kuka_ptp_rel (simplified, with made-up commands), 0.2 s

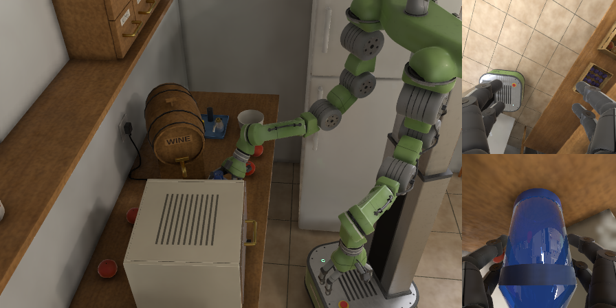R joints -12 -3 41 62 31 -70 -90, 648 -33 90, 59 31 -75, -47 88 -1, 81, tips 19 -50 146, 18 47 147, -18 45 146, -18 -48 147. L joints 41 -26 78 57 126 140 -90, 372 448 131, 0 0 -100, 100 9 0, 106, tips 18 61 147, 18 -61 147, -18 -61 147, -18 60 146. Torso joints 818. Base. Camera 817 1141 1286, -14 -75 -65, -98 22 -4

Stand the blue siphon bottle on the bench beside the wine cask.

R: PTP_REL {A1 0.14, A2 0.16, A3 -0.05, A4 -0.14, A5 0.38, A6 -0.08, A7 -0.31}
R: GRIP(83.7)
R: SET_thumb({thumb_x 0.4, thumb_y -2.2, thumb_z 0.0})
R: SET_index({index_x 0.0, index_y 3.2, index_z -0.2})
R: SET_middle({middle_x 0.0, middle_y 1.1, middle_z 0.0})
R: SET_ring({ring_x 0.0, ring_y -1.2, ring_z 0.2})
L: GRIP(105.8)
